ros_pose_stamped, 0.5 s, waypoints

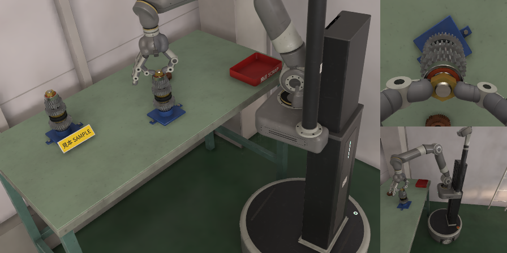R 549 224 204, 0 0 -100, 73 69 0, 23, tips 0 -25 157, 30 98 175, 0 22 159, -30 100 175. Base. Camera -527 1307 1094, 52 -59 -61, -80 -59 -11
pose: {position: {x: 0.5487, y: 0.2241, z: 0.2040}, orientation: {x: 0.395, y: 0.919, z: 0.001, w: 0.000}}
gripper: {position: 0.0230}
thumb: {thumb_x: 0.0000, thumb_y: -0.0246, thumb_z: 0.1570}
index: {index_x: 0.0303, index_y: 0.0975, index_z: 0.1750}
middle: {middle_x: 0.0000, middle_y: 0.0217, middle_z: 0.1588}
ring: {ring_x: -0.0303, ring_y: 0.0997, ring_z: 0.1747}
base: {forward: 0.0000, left: 0.0000, turn_left: 0.000}

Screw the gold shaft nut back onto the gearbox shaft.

pose: {position: {x: 0.5472, y: 0.2256, z: 0.2039}, orientation: {x: 0.662, y: 0.750, z: 0.002, w: 0.001}}
gripper: {position: 0.0080}
thumb: {thumb_x: 0.0000, thumb_y: -0.0051, thumb_z: 0.1464}
index: {index_x: 0.0303, index_y: 0.0956, index_z: 0.1757}
middle: {middle_x: 0.0000, middle_y: -0.0075, middle_z: 0.1408}
ring: {ring_x: -0.0303, ring_y: 0.0993, ring_z: 0.1749}
base: {forward: -0.0001, left: 0.0000, turn_left: 0.000}
